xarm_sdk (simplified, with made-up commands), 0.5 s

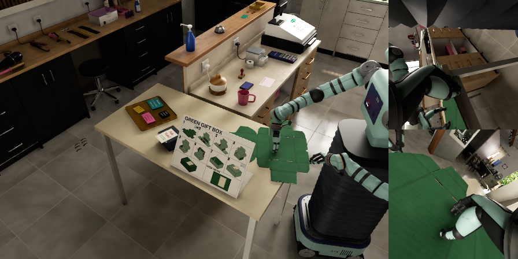R 492 15 875, 0 0 -100, 6 100 0, 44, tips 13 10 105, 18 67 105, 3 67 105. L 288 77 856, 69 -7 -72, 11 99 0, 0, tips 12 -36 104, 19 -43 106, 3 -40 105. Base. Camera 728 1325 2113, 14 -74 -65, -99 -16 -2
right.set_servo_cartesian([492.2, 14.7, 874.8, -179.9, 0.1, 176.5])
right.set_gripper_position(462)
right.move_thumb(12.6, 10.4, 104.6)
right.move_index(17.7, 66.6, 105.1)
right.move_middle(3.3, 66.9, 104.9)
left.set_servo_cartesian([288.4, 77.0, 855.9, 179.8, 43.9, 173.6])
left.set_gripper_position(0)
left.move_thumb(12.3, -35.7, 104.2)
left.move_index(18.5, -42.9, 105.7)
left.move_middle(3.3, -40.3, 104.8)
base.move(0.0, 0.0, 0.0)

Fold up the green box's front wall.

right.set_servo_cartesian([490.4, 12.6, 860.4, -178.7, 0.0, 176.5])
right.set_gripper_position(489)
right.move_thumb(13.6, 12.3, 103.6)
right.move_index(18.4, 71.1, 106.2)
right.move_middle(3.2, 71.5, 105.9)
left.set_servo_cartesian([309.6, 77.1, 853.9, 179.9, 43.7, 173.7])
left.move_thumb(13.2, -39.5, 103.1)
left.move_index(17.6, -39.8, 104.5)
left.move_middle(3.3, -39.7, 104.5)
